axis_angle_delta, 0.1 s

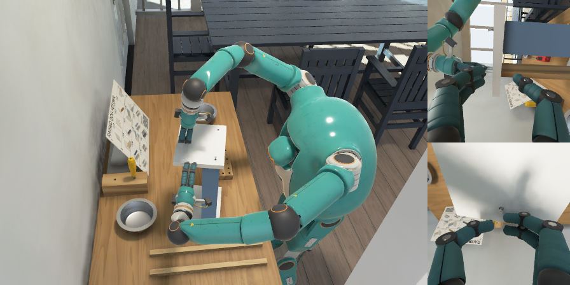R 522 -7 411, 15 -19 -97, 9 98 -18, 13, tips 0 -16 129, 12 15 131, -12 14 131. L 508 135 369, -22 -98 0, 0 0 -100, 49, tips 0 33 145, 12 -33 147, -12 -32 147. Base. Camera 566 958 1283, -11 -72 -68, -99 12 4

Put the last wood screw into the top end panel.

right position: 0.0 0.0 0.3; gripper: 1.3; index: 0.0 0.0 0.0; middle: 0.0 0.0 0.0
left position: 0.0 0.0 0.0; gripper: 4.9; thumb: 0.0 0.0 0.0; index: 0.0 0.0 0.0; middle: 0.0 0.0 0.0
base: 0.0 0.0 0.0
